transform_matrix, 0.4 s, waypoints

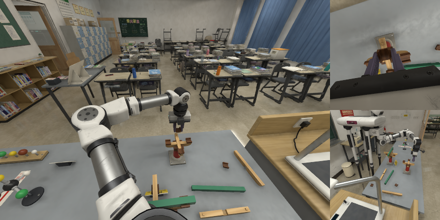R 697 -136 211, -1 0 -100, -2 -100 0, 29. Base. Camera 257 -10 683, 80 -9 -59, -11 -99 0
matrix: 1.000 -0.019 -0.007 0.697 -0.019 -1.000 -0.003 -0.136 -0.007 0.003 -1.000 0.211; gripper: 0.029
base: 0.000 0.000 0.000

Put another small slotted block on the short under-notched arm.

matrix: 1.000 -0.011 0.002 0.705 -0.011 -1.000 -0.004 -0.133 0.002 0.004 -1.000 0.191; gripper: 0.000
